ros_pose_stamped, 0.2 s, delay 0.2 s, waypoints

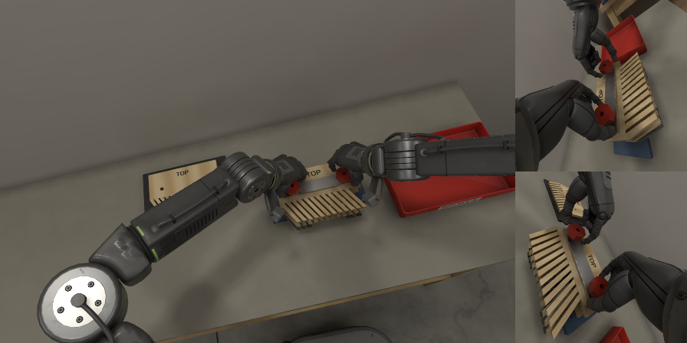R 539 -61 122, -1 -1 -100, 81 59 -1, 27, tips 12 12 105, 12 66 105, 5 37 62, -8 33 54, -18 32 48. L 537 58 123, 0 0 -100, -49 87 0, 26, tips 12 -13 104, 13 -66 106, 5 -36 60, -8 -34 52, -18 -33 47. Base. Camera 253 107 814, 44 3 -90, -17 -98 -11
right_pose: {position: {x: 0.5392, y: -0.0607, z: 0.1224}, orientation: {x: -0.451, y: -0.892, z: 0.007, w: 0.002}}
right_gripper: {position: 0.0270}
right_thumb: {thumb_x: 0.0122, thumb_y: 0.0119, thumb_z: 0.1048}
right_index: {index_x: 0.0125, index_y: 0.0664, index_z: 0.1054}
right_middle: {middle_x: 0.0053, middle_y: 0.0365, middle_z: 0.0617}
right_ring: {ring_x: -0.0080, ring_y: 0.0334, ring_z: 0.0539}
right_little: {little_x: -0.0177, little_y: 0.0324, little_z: 0.0484}
left_pose: {position: {x: 0.5373, y: 0.0581, z: 0.1233}, orientation: {x: 0.255, y: -0.967, z: -0.001, w: 0.001}}
left_gripper: {position: 0.0256}
left_thumb: {thumb_x: 0.0124, thumb_y: -0.0129, thumb_z: 0.1044}
left_index: {index_x: 0.0127, index_y: -0.0661, index_z: 0.1055}
left_middle: {middle_x: 0.0054, middle_y: -0.0361, middle_z: 0.0598}
left_ring: {ring_x: -0.0082, ring_y: -0.0341, ring_z: 0.0523}
left_little: {little_x: -0.0183, little_y: -0.0333, little_z: 0.0466}
base: {forward: 0.0000, left: 0.0000, turn_left: 0.000}

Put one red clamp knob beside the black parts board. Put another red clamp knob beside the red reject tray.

right_pose: {position: {x: 0.5423, y: -0.0628, z: 0.1230}, orientation: {x: -0.800, y: -0.600, z: -0.001, w: -0.001}}
right_gripper: {position: 0.0236}
right_thumb: {thumb_x: 0.0122, thumb_y: 0.0154, thumb_z: 0.1048}
right_index: {index_x: 0.0125, index_y: 0.0635, index_z: 0.1054}
right_middle: {middle_x: 0.0053, middle_y: 0.0365, middle_z: 0.0621}
right_ring: {ring_x: -0.0079, ring_y: 0.0334, ring_z: 0.0540}
right_little: {little_x: -0.0177, little_y: 0.0324, little_z: 0.0494}
left_pose: {position: {x: 0.5380, y: 0.0569, z: 0.1235}, orientation: {x: -0.053, y: -0.999, z: 0.000, w: 0.002}}
left_gripper: {position: 0.0247}
left_thumb: {thumb_x: 0.0125, thumb_y: -0.0131, thumb_z: 0.1044}
left_index: {index_x: 0.0126, index_y: -0.0656, index_z: 0.1055}
left_middle: {middle_x: 0.0054, middle_y: -0.0361, middle_z: 0.0622}
left_ring: {ring_x: -0.0082, ring_y: -0.0342, ring_z: 0.0534}
left_little: {little_x: -0.0178, little_y: -0.0326, little_z: 0.0502}
base: {forward: -0.0002, left: 0.0000, turn_left: 0.000}
